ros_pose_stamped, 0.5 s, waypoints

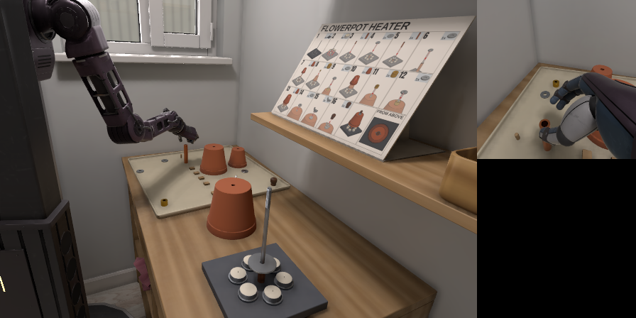R 518 -403 907, 62 18 -76, 29 -96 1, 36, tips 12 15 105, 20 64 105, 6 63 105, -8 34 56, -18 33 50. Base. Camera -762 -467 1319, 92 -13 -37, -12 -99 5
pose: {position: {x: 0.5178, y: -0.4032, z: 0.9066}, orientation: {x: -0.929, y: -0.141, z: -0.340, w: 0.047}}
gripper: {position: 0.0359}
thumb: {thumb_x: 0.0123, thumb_y: 0.0150, thumb_z: 0.1046}
index: {index_x: 0.0199, index_y: 0.0636, index_z: 0.1052}
middle: {middle_x: 0.0056, middle_y: 0.0632, middle_z: 0.1051}
ring: {ring_x: -0.0084, ring_y: 0.0337, ring_z: 0.0557}
little: {little_x: -0.0180, little_y: 0.0328, little_z: 0.0497}
base: {forward: 0.0000, left: 0.0000, turn_left: 0.000}

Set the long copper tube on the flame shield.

pose: {position: {x: 0.5298, y: -0.4002, z: 0.8605}, orientation: {x: -0.929, y: -0.140, z: -0.340, w: 0.046}}
gripper: {position: 0.0361}
thumb: {thumb_x: 0.0117, thumb_y: 0.0150, thumb_z: 0.1045}
index: {index_x: 0.0199, index_y: 0.0637, index_z: 0.1052}
middle: {middle_x: 0.0056, middle_y: 0.0631, middle_z: 0.1051}
ring: {ring_x: -0.0084, ring_y: 0.0338, ring_z: 0.0560}
little: {little_x: -0.0178, little_y: 0.0329, little_z: 0.0495}
